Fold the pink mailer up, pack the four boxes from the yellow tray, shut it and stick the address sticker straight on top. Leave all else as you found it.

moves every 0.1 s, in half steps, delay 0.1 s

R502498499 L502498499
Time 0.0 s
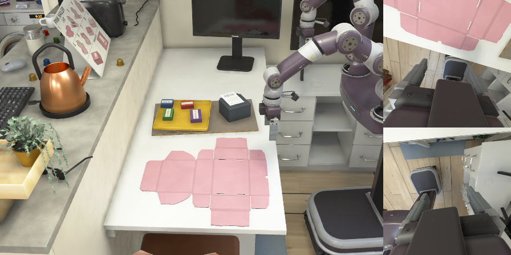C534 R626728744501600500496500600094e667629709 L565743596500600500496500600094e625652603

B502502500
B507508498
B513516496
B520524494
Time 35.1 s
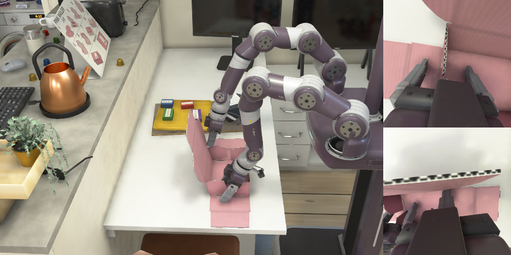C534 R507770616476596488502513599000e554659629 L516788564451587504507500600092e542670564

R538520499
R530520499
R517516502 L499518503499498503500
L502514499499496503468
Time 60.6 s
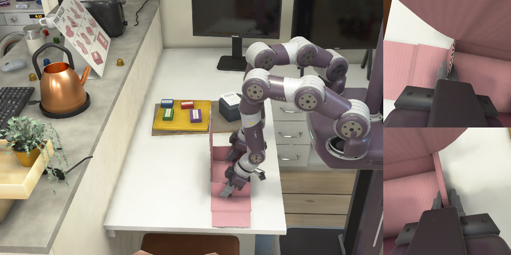C534 R525787616453587513509490599020e550670611 L516788560449586503505500600007e542671562

hold
R488526502
hold
hold
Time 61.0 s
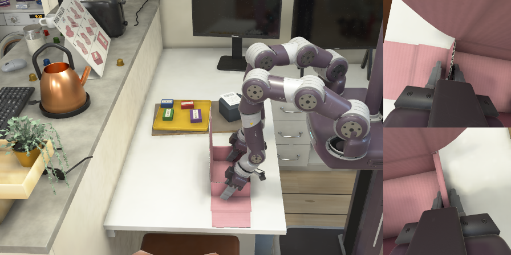C534 R525787616454588514509489599020e550670610 L517788560449586503505500600030e542671562

R486520499491496508497 L499488503
R485516497478490510490 L501458502
R486516499482492508489 L498424504
L499410503
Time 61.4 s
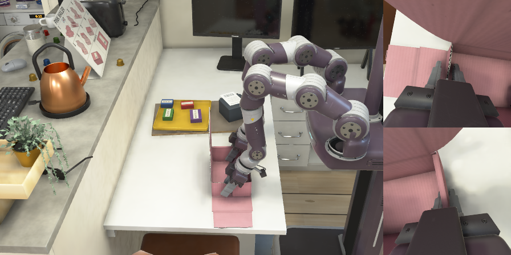C534 R524787615453588503505499600014e549669614 L517782559449586503506500600030e543666561

L501408502500500500500
R492516502 L500422496501500497470
R493510495502500508494 L499460462499500487500
R494504485499502507500 L498500423497498474500
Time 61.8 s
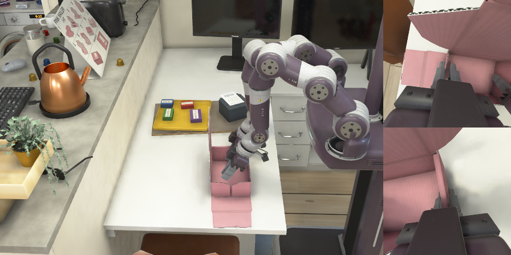C534 R524787614453588502504500600013e549669616 L518764559450586504506499600000e552648559

R494504478 L498520400496498468500
R496506477500504504500 L502524391492498465500
R498514488 L506530393492500465500
R499520498 L508540404493500467500
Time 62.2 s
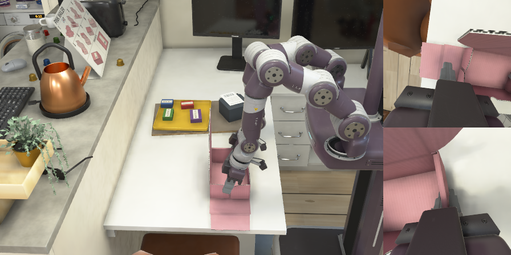C534 R524787610451587503506500600013e550669612 L519767537471596501505501600000e551645542

R498522504 L496538429494498473500
L492536445498498480500
L500540452500500484500
L508548454499500487500
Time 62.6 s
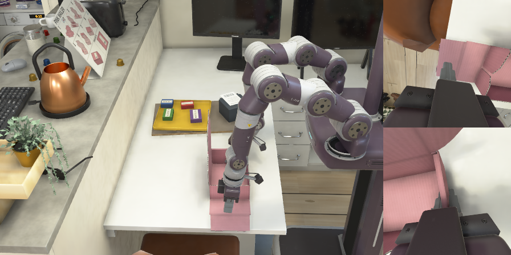C534 R524787610453588503506500600013e550669612 L519774522488599499505501600000e546652530

L505562449498500485500
L503578448500500484500
L499580466501500490500
L499566489500500496500
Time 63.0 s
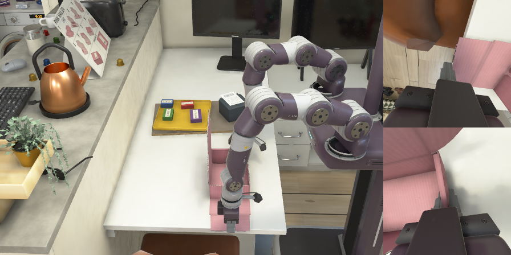C534 R524787610453588503506500600013e550669612 L521788511499600500506500600000e542664521

L498538501
hold
hold
L498502504
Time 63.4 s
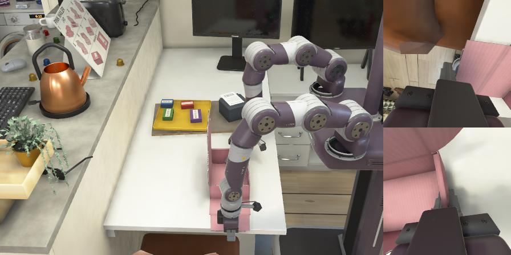C534 R524787610453588503506500600013e550669612 L521794510500600500506500600000e540672519

L497502506
L496500514500498500500
L496498521500496500500
L496498521
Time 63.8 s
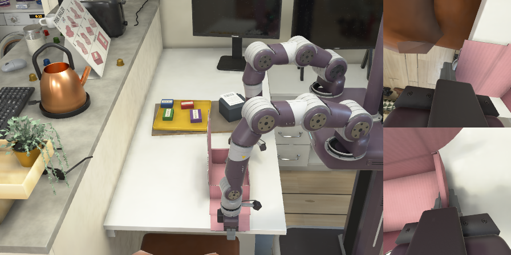C534 R524787610453588503506500600013e550669612 L521794511500600500505500600000e540671520

L496498518
L496496514
L498494513
L499490514
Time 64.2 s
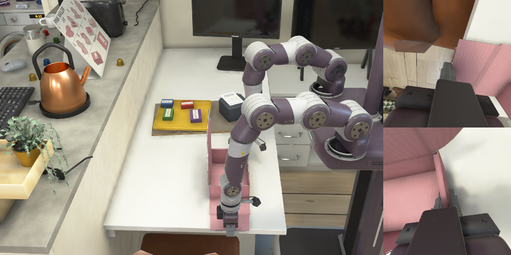C534 R524787610453588503506500600013e550669612 L521792514500600500504500600000e540670522

L500486516
L501482518
L501480518
L503478521507500496500
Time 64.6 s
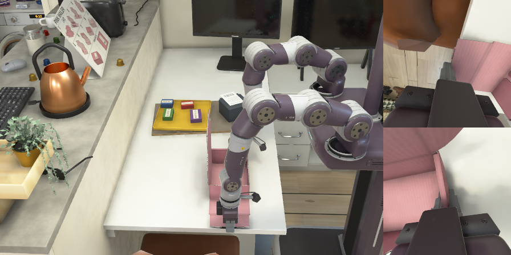C534 R524787610453588503506500600013e550669612 L521788515499600499505501600000e541667523

L505476525512498493500
L506478531518498492500
L506480535520500491500
L507486540522500490500
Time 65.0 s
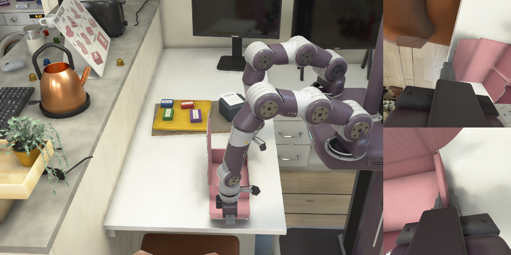C534 R524787610453588503506500600013e550669612 L521782519502600508504492600000e542662524

L509486543522498490500
L511472544521498488500
L515458542519498489500
L510462538518498492500
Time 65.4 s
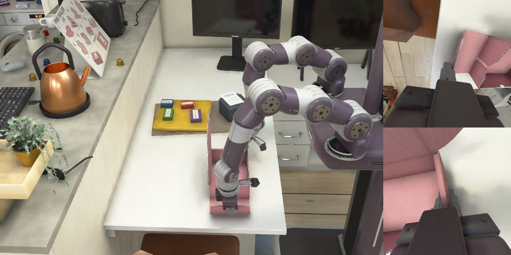C534 R524787610453588503506500600013e550669612 L524776527509597522503478597000e544659524

L503476533516498496500
hold
L498500508
hold
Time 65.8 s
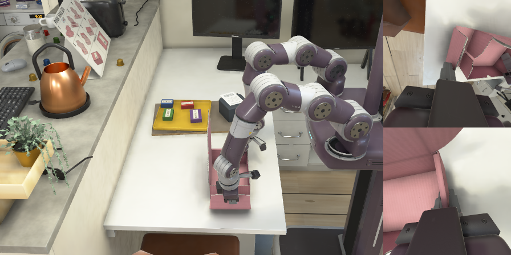C534 R524787610453588502505500600013e550669612 L525771532511595530501470595000e545655524

hold
L501492518500500500515
L504480535500500500530
L503478542
L500484541501500497520
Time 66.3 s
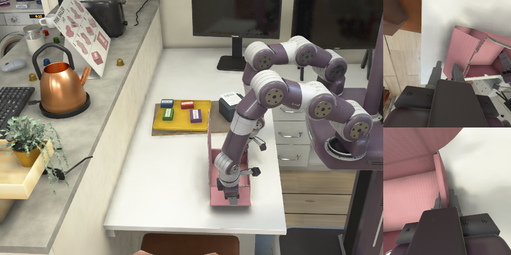C534 R524787610453588502505500600013e550669612 L525768535510595530501470595030e546653527

L500496544
L500506548502500499523
L499514556
L498520561
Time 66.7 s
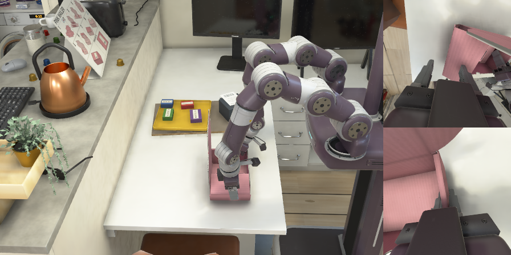C534 R524787610453588502505500600013e550669612 L526766544511595531500469595073e547651533

L500524560
L499526551
L498520533497502499500
L496512521496502500493
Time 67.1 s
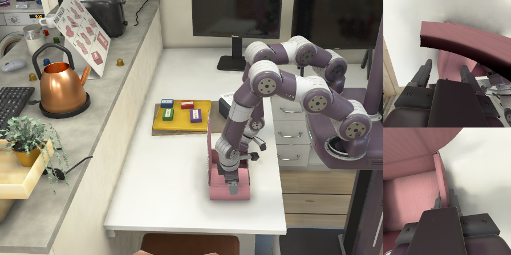C534 R524787610453588503505500600013e550669612 L526770556511594531500469595073e545653541

L494510517492500502500
L493514520486502503491
L493520516481502504500
L492526509478502506500
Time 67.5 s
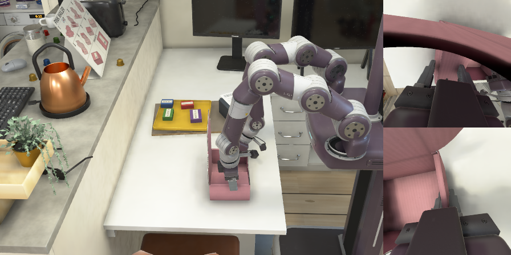C534 R524787610453588503505500600013e550669612 L526772560510596525502475597057e545654546

L489528504475500512500
L486526503473500518500
L479524503481500523500
L472520504490500527494
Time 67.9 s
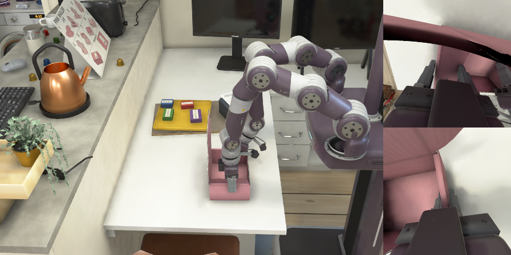C534 R524787610453588503505500600013e550669612 L525777560502600508503492600057e544656554

L484522495495500528500
L489522493500500528490
L488516500501500530492
L492514498496498534491
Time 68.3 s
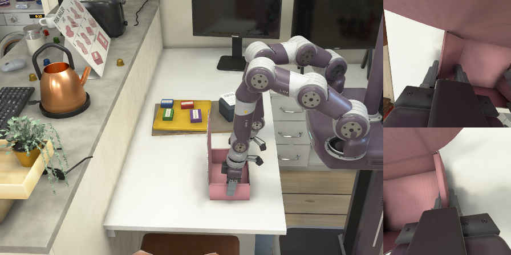C534 R524787610453588503506500600013e550669612 L522782559482598504504497600043e545659556

L497514490494498533493
L498512492496500530490
L492512491499500526492
L487512489498500522490
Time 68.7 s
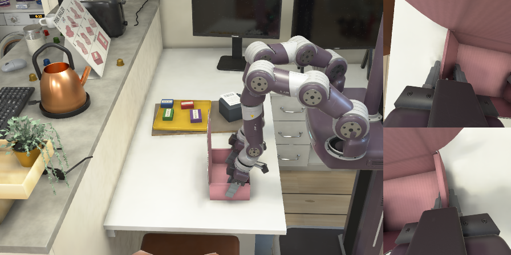C534 R524787610453588503505500600013e550669612 L521783558459591502504499600031e545663559

L486512487494496513488
L489512488489494504490
L492512491485490502500
L493512492482488501495
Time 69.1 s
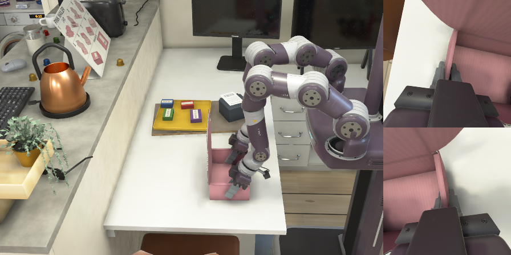C534 R524787610453588503506500600013e550669612 L520784556450587500503502600017e544666559

L494514494483490503500
L494516497488492502500
L494522497489492501500
L494530497
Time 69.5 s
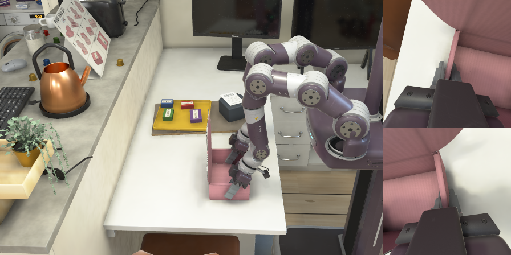C534 R524787610453588503506500600013e550669612 L520784555450586493500508600017e545667562

L495534498
L495538498493492499510
L496538498491492500503
L492528498
